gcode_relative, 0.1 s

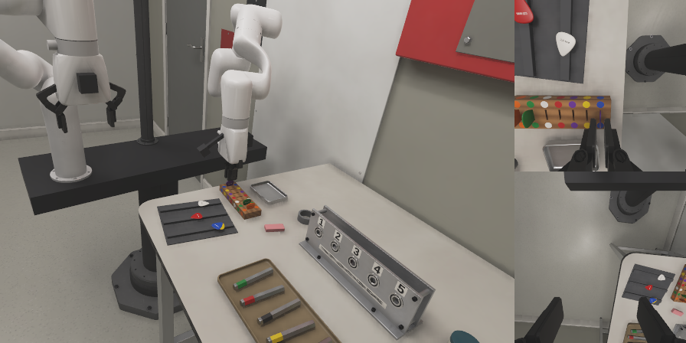R 427 -332 253, 0 0 -100, 0 100 0, 89. L 484 33 71, 0 0 -100, -99 13 0, 10. Camera 1189 -485 537, -66 59 -46, 61 78 11

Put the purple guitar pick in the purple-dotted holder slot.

T2 G91 G1 X-0.6 Y0.4 Z-0.2
